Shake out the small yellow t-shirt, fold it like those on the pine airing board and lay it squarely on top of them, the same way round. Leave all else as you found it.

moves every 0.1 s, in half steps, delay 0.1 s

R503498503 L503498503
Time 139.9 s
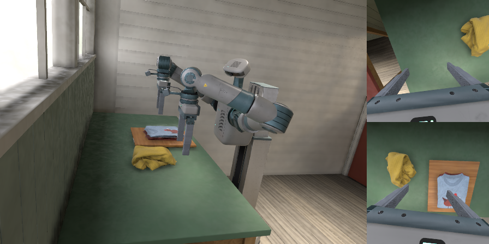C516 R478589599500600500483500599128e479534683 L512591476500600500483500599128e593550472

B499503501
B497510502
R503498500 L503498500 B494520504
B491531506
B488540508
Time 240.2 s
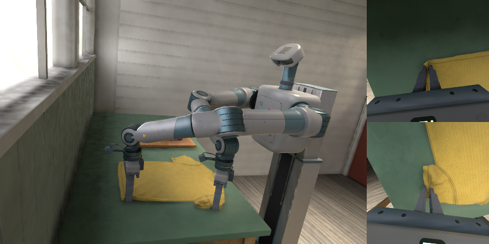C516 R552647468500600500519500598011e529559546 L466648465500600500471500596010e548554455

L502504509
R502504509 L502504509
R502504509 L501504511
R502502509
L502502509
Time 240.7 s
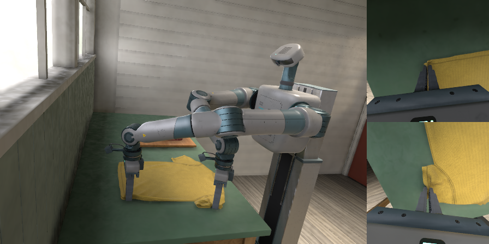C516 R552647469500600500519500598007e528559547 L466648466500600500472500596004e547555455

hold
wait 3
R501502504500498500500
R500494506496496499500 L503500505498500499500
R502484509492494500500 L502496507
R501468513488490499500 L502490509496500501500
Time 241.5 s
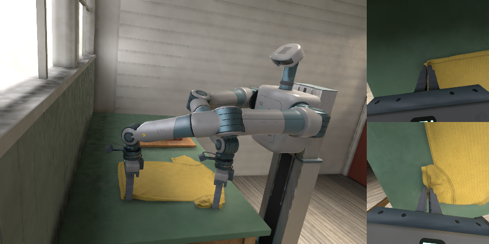C516 R552647469501600499517501598006e527558549 L466647466500600499472500596004e547554456

R500456515484486497495 L501484511494500500495
R499446518480482496500 L501480511491500502500
R498442522478480496500 L501478513491500502500
R494442529478480496500 L499476512491500502500
R492446535478480496500 L498476514491500502500
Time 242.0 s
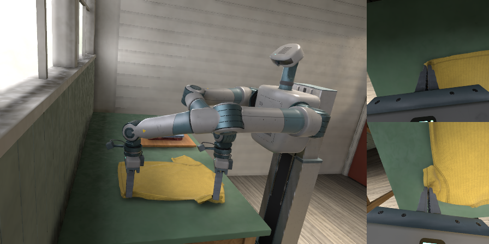C516 R552637472503599486506514599004e519553561 L466645468499600494472505596003e547551457

R490450541478480498500 L498478514491500502500
R492454543478480498500 L499482516491500502500
R490458549480482498500 L499482518493500502500
R487462551480482498500 L496482520493500502500
R486468554479482500500 L496484520493500504500
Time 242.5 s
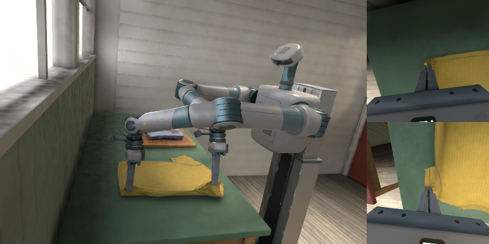C516 R549626482508595469491531595004e510551580 L464640472498599488472511595003e546547460

R486474556479482500500 L496488520491502502500
R486478556479482500500 L498490522491502502500
R485482558479482500500 L498490522491502502500
R485486560480482503500 L496492522491500502500
R487490561482484503500 L496494520491500502500e493514523
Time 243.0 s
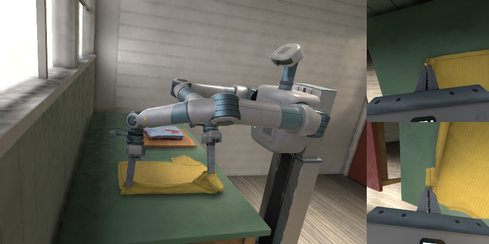C516 R545622493512590457480544587004e504554602 L463638475496598483472516595003e544545464

R486496563486484504500e493514590 L496496522493500502500
R486502563492484506500e496508584 L496498522493500504500
R484508564495482509500e500504573 L496498522491502504500
R484512564497482510500e501508569 L498502522491502502500
R484516562499482510500e502506565 L498502522491502502500
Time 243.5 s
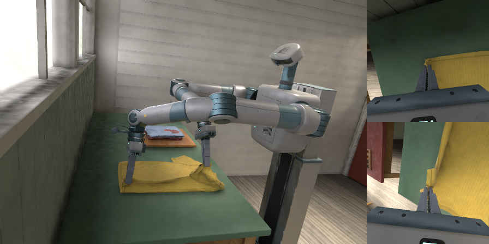C516 R542622507514586451467550580004e503555620 L462638480494597477472521594003e543546469

R485524560499482510500 L498504520491500502500
R486530556499482510500 L496506520491500504500
R487536552497480510500 L497508518491502504500
R490542549497480510500 L497512516491502502500
R489548545497480512500 L500514515491502502500
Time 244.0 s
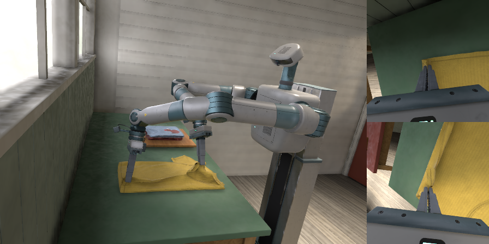C516 R538628519514587452453549574004e505559633 L461640484492595471473526593003e541547475

R492552535497480512500 L501514513491502502500e491530524
R494556527497480512500 L499514510491502504500e495530517
R496552520499482512500 L500514506491502504500
R498548514499484510500 L501514504491502502500
R500536508498488508500 L503512503493500502500
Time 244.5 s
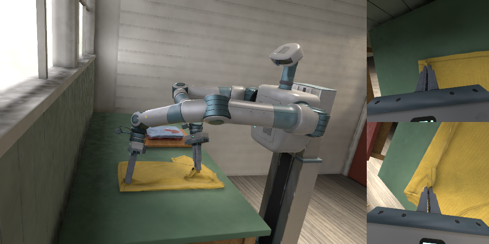C516 R536640526514587452439546565004e506566639 L460643487491593464474532591003e540551478

R501528504498492506500 L502506501496500501500
L502502499
hold
hold
R502500499
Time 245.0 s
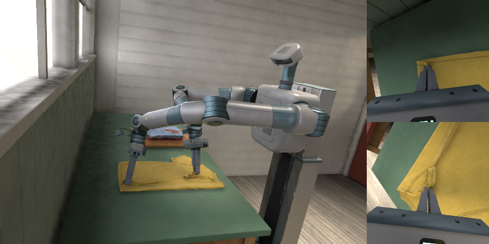C516 R536645527514587452435544561004e507568640 L460645487490592462474534590003e539552480

hold
hold
hold
R503498497 L505500497
R504500495 L504500495
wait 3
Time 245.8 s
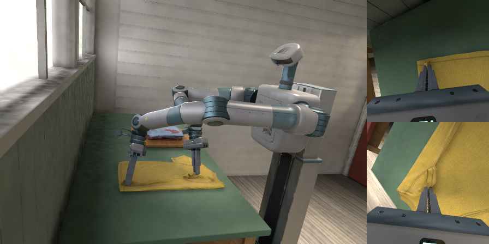C516 R536645527514587452435544561004e507569639 L460645487490592462474534590003e539552479

hold
R502498499500500500510 L504498499500500500510
R502498499500500500507 L504498499500500500507
hold
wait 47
R502498501502500501495 L502498501502500501495
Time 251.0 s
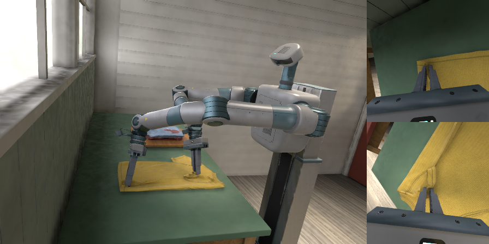C516 R536645527514587452435545561011e507569639 L460645487490592462474534590010e539552479

R502498501506500502495 L502496501504500501495
R500498500513500504500e490478468 L502496501508500500505
R501496498519500506503 L502496501514500502500
R501494498525500507506 L501496502518498501504
R499496502529500508500 L501496502520498502500
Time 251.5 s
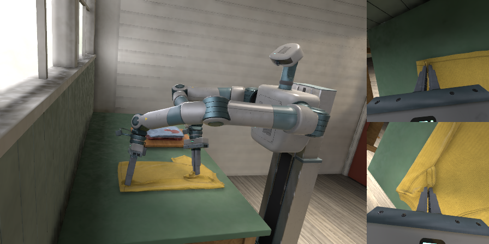C516 R536645527512590459434538565011e505564632 L460645487490594467474529592011e540551475

R499496504531500509505 L503496503521498500505
R496498505531500509500 L503498505523500500500
R496498507533500509506 L502498507523500500506
R496500507533500509500e497462422 L500500508523500500500
R495500509533500509506e502462421 L499502510523498500506
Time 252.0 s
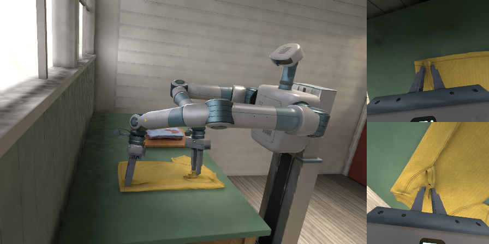C516 R535645528506598481432518571022e503556616 L460645488490598483473514595022e542553468

R493500510531500509500 L499502512523498500500e505520483
R488500513527500508500 L496500520520498502500e502514494
R482498518 L494496529512500501500
R478500527 L492500543
R469500537 L488500557
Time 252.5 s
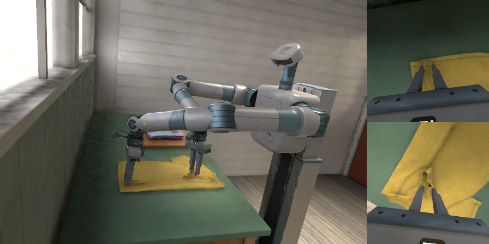C516 R532645530501600499432501573028e504550607 L458645492490599497472500596028e543555467

R465498542 L486498554
R468498539 L492496543
R474494532502502501504 L497492524500500500503
R478488525502506501500 L504486509
R483478522501508502500 L507476504502500501503
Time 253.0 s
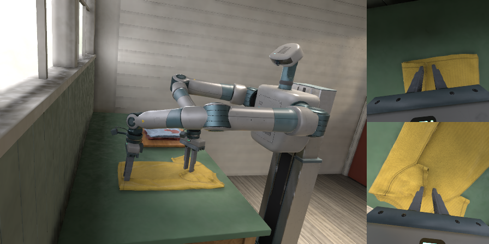C516 R525645538501600500432501573032e504549616 L456645501490599497472501596031e541556474

R484466520499510502500 L510466503
R486456519500510500504 L514456502
R489448516500510500500 L516446503
R492446512500508500500 L516442503500500500504e505464491
R495446509500508500500 L515444504e503466497
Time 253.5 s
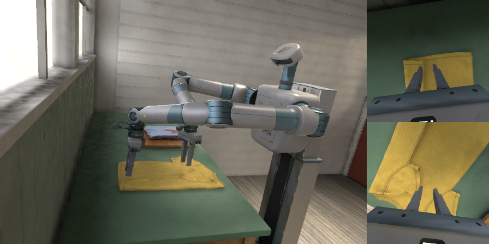C516 R521637542500600500438501578036e504543622 L458637502489599497472500596038e542549470

R498454508502506501503 L514452502e502468501
R499464504 L512464501e502482499
R502476501500502500500 L508474500
R502488501500502500500
R502494501
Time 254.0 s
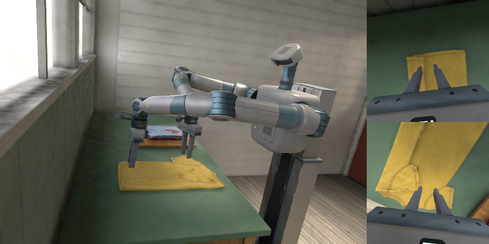C516 R521628543500600500440500580039e505539624 L460629502490599497472500596038e543544469

hold
hold
hold
R492496512500502500500 L518496487500498500500
R478494527 L535492473501496498500
R459488549500506500500 L559488455501494496500
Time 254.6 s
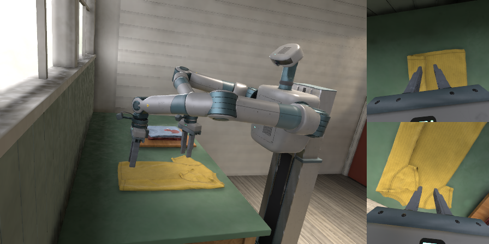C516 R519628545500600500441500581039e505539626 L462628501490599497471500596038e544543466

R445484561500506500500 L579486444501494496503
R434482570500508500500 L595486438502492494500e548468408
R425480572500510500503 L603484440502492492500e553468409
R420480568502510501500 L606486449503490490500e553474417
R418482560502510501500 L608488458503490490504e550478427
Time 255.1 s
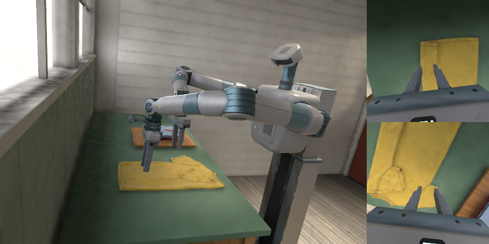C516 R504624560501600500446501584042e508538643 L481625489494600498466500594041e555535446

R421484544501510502500 L603492474503490490500e547480439
R423486528499512502500 L601494488502490492500e542482450
R425488507499510502500 L598498506502488492500e534484462
R425488493500510500500 L598498520502488494500e529482471
R423490480502510501500 L601502540501488496500
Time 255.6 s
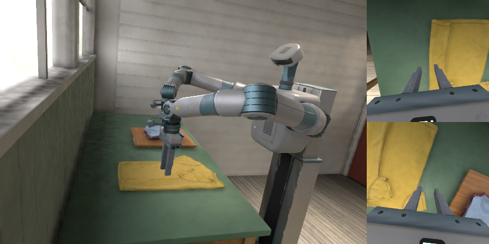C516 R485621564501600500454501589042e509539646 L505624488499600499457500590042e565530434

R416490474501510502500 L603504555501486498500
R411490470501510502500 L607508570501486498500
R409490468499508502500e484506433 L604510578501486498500e491486516
R409492468499508502500e486506427 L598512587501486498500e482484528
R414492467499508502500 L588512590501486498500e472486540
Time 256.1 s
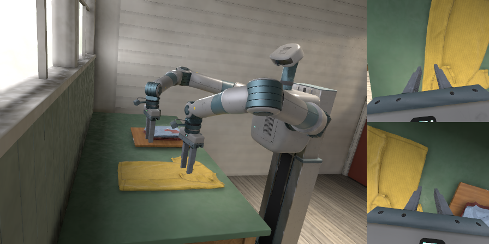C516 R467620559501600500459500591042e506540633 L524626502499600499449500586042e565526435

R422494469499510502500 L573514592502486499500e462498552
R431494472499510502500 L557514589502488499500e459502557
R445496474499508502500 L536514585502488499500
R458498473501506502500 L515514584502490501500
R467502472501506502500 L500514587504490501500
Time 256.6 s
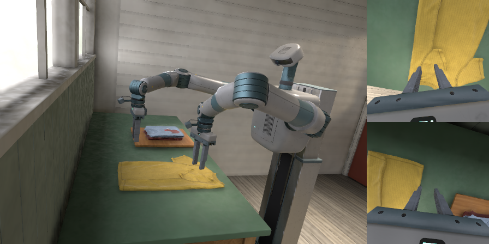C516 R453619552501600500465501594042e504542619 L535630521499600500441500581042e557525448

R472504469 L490514593505492504500
R475508466499504502500 L483514601505492504500e455516583
R479508465499504502500 L482516607505492504500
R483512464499506502500 L477516614505492504500
R487516465 L477516616505494504500
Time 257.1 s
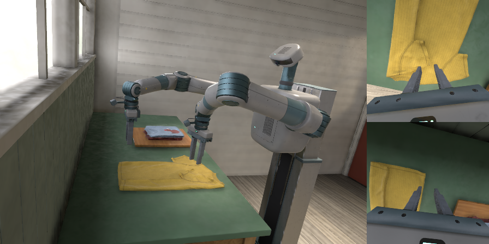C516 R446622544501600500469500595042e504545607 L531634545497600503435496576042e547528466

R491520466499504502500 L474518618505494506500
R494522471499504502500 L472520617505494506500e468532603
R497524476499504502500 L472522613503494503500e473534600
R501528484 L473522607502494501500e478534604
R503534488 L477522593497496497500
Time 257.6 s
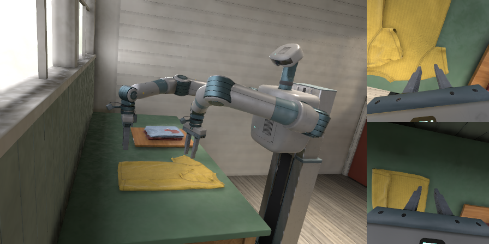C516 R445627539500600500471500596042e505550599 L525638568496600504432494573042e540535489

R504538493 L482520578493498494500
R506536495 L486516556493500494500
R506528495 L491512539495500494500
R503514497 L496506520
L500502508
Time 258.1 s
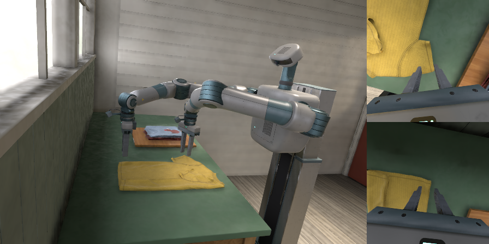C516 R445634538500600500472500596042e505554598 L522642580500600500432500573042e538541504

hold
R504498499
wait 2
R504502499 L502500499
R504508499 L502502499
R504514499 L502504499
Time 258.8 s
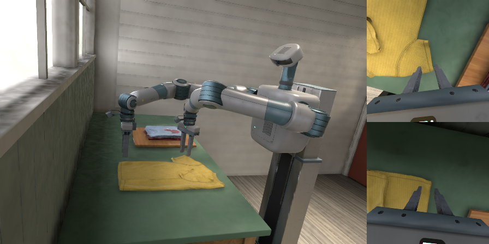C516 R445635538500600500472500596042e505554598 L521642581500600500432500573042e538541504

R504520499502502501500 L502508499
R504526499 L502510499
R503530497 L502510499
R502532499 L502510499
R502530499 L502510499
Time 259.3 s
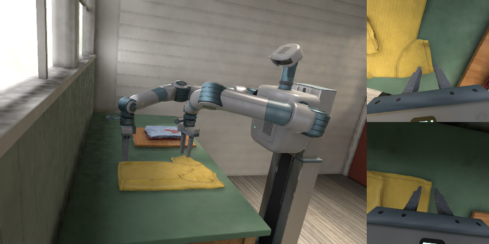C516 R445640538500600500472500596042e505558596 L521644580500600500432500573042e538543505

R504528499 L502510501
R504524499 L502508501
R504518499 L502506501
R504512499 L502504499
hold
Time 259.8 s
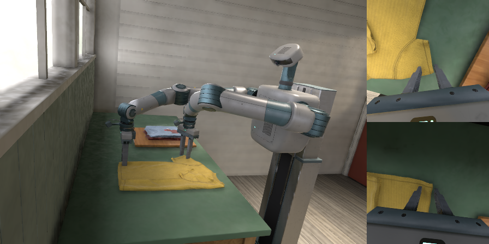C516 R445646538500600500472500596042e505561596 L521647581500600500432500573042e538544505

hold
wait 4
R504496501
hold
hold
hold
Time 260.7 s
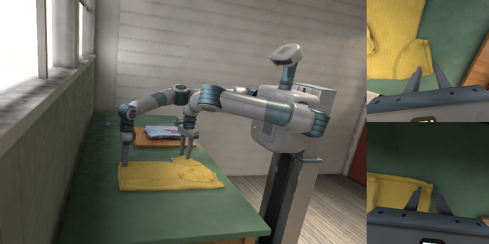C516 R445647538500600500473500596042e505561596 L521647581500600500432500573042e538545505

hold
R504500499 L502500499
R504502499 L502502499
R504504499 L502504499
R504506501 L502504499
R504506501 L502504499
L502504499
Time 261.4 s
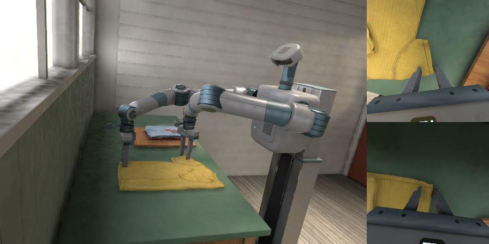C516 R446648538500600500473500596042e505562596 L521648581500600500432500573042e538545505

hold
R504504501500500500495 L502504499500500500495
R504504499
R504504499502500501495 L503502497500500500493
R505504497 L504502495
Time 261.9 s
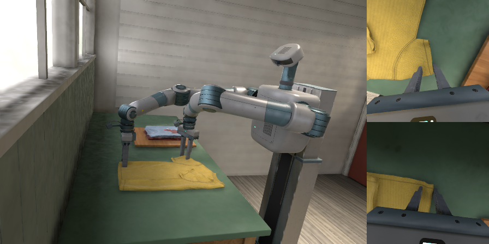C516 R446648537500600500473500596032e505562596 L521648580500600499432501573031e538545505

R506504495502500501494 L506502495501500502495
L506504493
R506504495500500500495 L506504495502500501494
R506504495 L506502493500500500500
R506504495502500501495 L506504495500500500495
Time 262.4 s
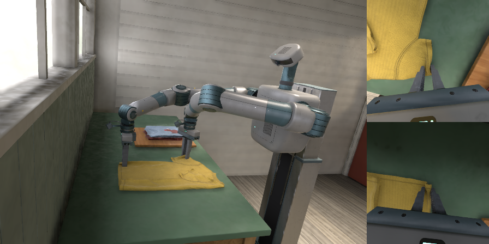C516 R446648537500600500473500596020e505562596 L522648580500600500432500573020e538545504

R506504493 L506504493
R506504495502500501495 L506502493500500500495
R506504493
R506504495500500500497 L506504493500500500497
R504504493
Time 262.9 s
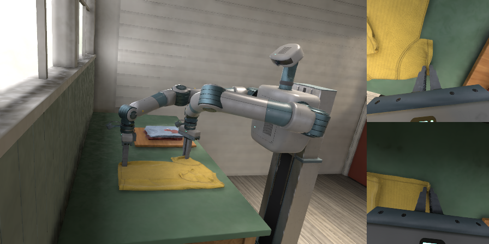C516 R446648536499600500473500596005e506562595 L523648579500600500432500573006e538544504

R504504493 L506504493500500500495
L506504493
R506504493 L506502493
hold
L504504495
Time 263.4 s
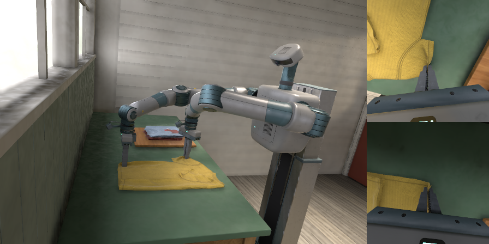C516 R446648535499600500473500596005e506562594 L523648579499600500432500573003e538544503

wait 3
L504502495
R505500497 L504494495502502501500
R506498495502500501500 L504482493506504502500
R506492493504500501500 L505466491512510503500
R507486492505498504500 L508452488515514504500
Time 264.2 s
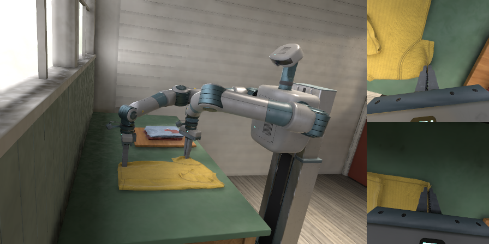C516 R446647534499600501473499596005e506562593 L524645578499600503434497575003e538543499

R507480492507498506495 L509444482519516506500
R507478492507498506500 L511440478521518506500
R507478490507500506500 L510438472521520508500e515472413
R505478489505500506500 L512440466520520510500
R506480487504500507500 L514444460520520510500
